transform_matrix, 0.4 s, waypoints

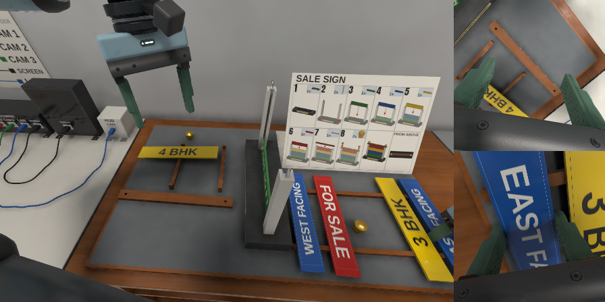R 532 -459 31, 1 0 -100, -20 98 0, 54. L 442 197 353, -15 -14 -98, -71 71 0, 76. Base. Head 15 46. Camera 189 21 559, 67 18 -72, 26 -97 0
right matrix: -0.980 -0.199 0.006 0.532 -0.199 0.980 0.003 -0.459 -0.007 0.002 -1.000 0.031; gripper: 0.054
left matrix: -0.693 -0.706 -0.146 0.442 -0.693 0.708 -0.139 0.197 0.201 0.005 -0.980 0.353; gripper: 0.076
base: 0.000 0.000 0.000
head: 0.262 0.803

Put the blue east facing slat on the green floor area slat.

right matrix: -0.980 -0.199 0.004 0.529 -0.198 0.979 0.047 -0.447 -0.013 0.045 -0.999 0.077; gripper: 0.044
left matrix: -0.779 -0.618 -0.106 0.453 -0.597 0.783 -0.176 0.146 0.191 -0.074 -0.979 0.338; gripper: 0.058
